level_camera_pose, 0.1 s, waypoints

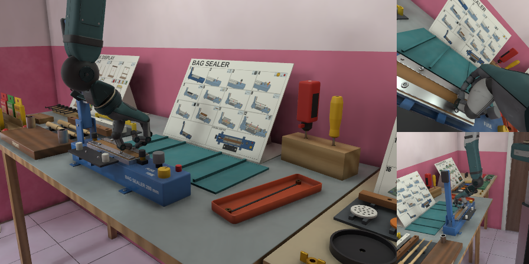R -161 269 815, 0 100 7, 82 -4 57, 1, tips 19 35 105, 19 57 108, 7 45 70. Base. Camera 1138, 0 26 96, 100 1 0
R460567454500600507582496557001t500500500i500500500m500500500 B500500500

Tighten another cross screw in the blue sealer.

R460567454500600507582496557002t491500500i508500500m500500499
